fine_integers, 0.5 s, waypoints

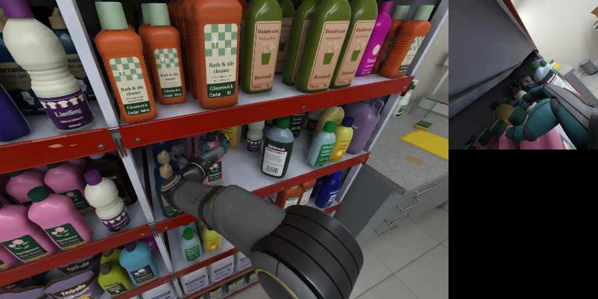R 527 105 1245, 100 3 4, 3 -100 -1, 45, tips 13 10 105, 20 68 106, 6 68 106. Base. Head -9 37. Camera 25 146 1573, 79 -13 -60, -16 -99 0
52709,10486,124531,-21637,-167,-22411,4538,1292,1006,10490,1974,6802,10550,592,6805,10584,0,0,0,-1581,6396

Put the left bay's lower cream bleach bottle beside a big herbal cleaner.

41432,7766,129480,-22041,-261,-22151,4535,1306,1029,10493,1972,6762,10545,584,6764,10578,1,-1,-1,-1576,6385
